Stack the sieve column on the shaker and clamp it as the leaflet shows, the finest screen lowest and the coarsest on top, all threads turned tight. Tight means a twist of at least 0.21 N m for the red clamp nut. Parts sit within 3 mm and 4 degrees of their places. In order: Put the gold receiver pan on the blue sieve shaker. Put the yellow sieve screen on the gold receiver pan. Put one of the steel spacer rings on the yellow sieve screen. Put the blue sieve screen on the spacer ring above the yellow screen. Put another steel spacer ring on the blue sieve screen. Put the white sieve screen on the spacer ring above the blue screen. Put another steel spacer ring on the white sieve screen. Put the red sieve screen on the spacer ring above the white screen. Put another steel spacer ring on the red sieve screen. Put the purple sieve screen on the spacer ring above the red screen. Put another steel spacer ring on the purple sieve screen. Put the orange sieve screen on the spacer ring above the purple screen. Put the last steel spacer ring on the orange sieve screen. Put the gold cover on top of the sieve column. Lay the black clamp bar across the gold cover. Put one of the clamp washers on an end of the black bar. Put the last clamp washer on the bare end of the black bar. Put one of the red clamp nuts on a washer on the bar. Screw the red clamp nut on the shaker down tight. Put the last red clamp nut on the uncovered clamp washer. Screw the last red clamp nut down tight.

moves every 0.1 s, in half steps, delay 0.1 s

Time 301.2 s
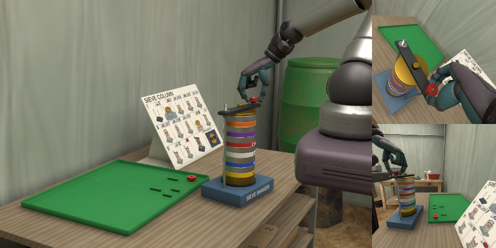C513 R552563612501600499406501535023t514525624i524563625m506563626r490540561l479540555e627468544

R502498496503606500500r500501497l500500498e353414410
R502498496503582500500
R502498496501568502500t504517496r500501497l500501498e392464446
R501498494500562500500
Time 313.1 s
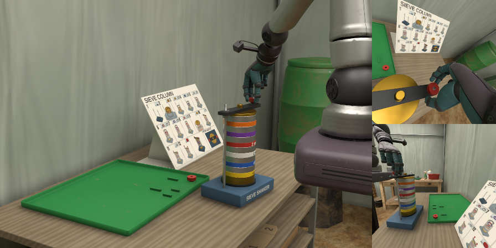C513 R552563611500600499467501595037t515521625i524572625m507572625r490540566l479539559e594454526

R501496502501440502500e582514536
R501496502501432502500
R500496500501418502500e609536556
R500496500501404502500
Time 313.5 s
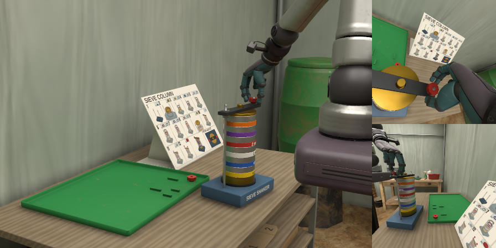C513 R552563611501600499437501578037t515521625i524572625m507572625r490540566l478539560e608457533

R501496502501386502500
R503494500501372504500
R503496500500362503500
R504498499500358503500t500505500i500496500m500497500
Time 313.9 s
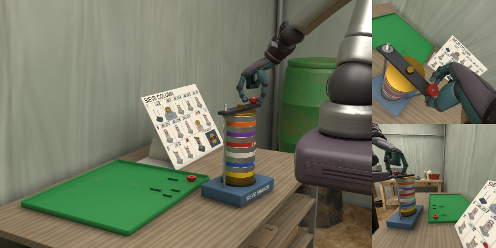C513 R552563611501600499404501527037t515521625i524573625m507572625r490540566l479539560e626470548

R504500499501372502500t500506500i500495500m500495500
R503502500500396500500t500502500i500495500m500495500
R502502499500430500500t499499500i500495500m500495500
Ri500495500m500495500
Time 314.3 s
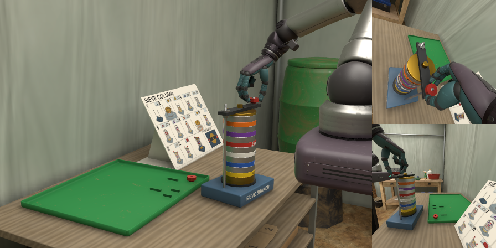C513 R552562611499600500406499467029t516524625i524568625m507568625r490540566l479539560e630481560

R500502497i500494500m500495500
Rt500505499i499498499m500499499
Rt501511497i499496498m500497498r500500498l500501499
Rt501516496i499494497m499495497r500500497l501500497
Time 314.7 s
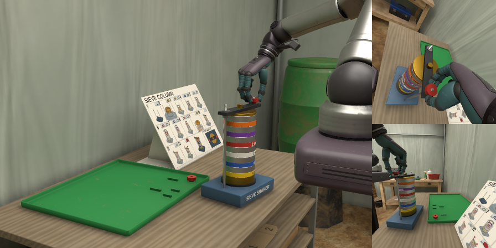C513 R552563611499600500413499451026t515523625i524564626m507564625r490540566l479539560e629484564

Rt501517495i499491497m499492497r500500497l501501497
Rt501516496r500500497
Rt501517496i498491498m500491497r500500497l501500498
R500498497500516500500t502525492i498487496m500488495r500500497l500500498
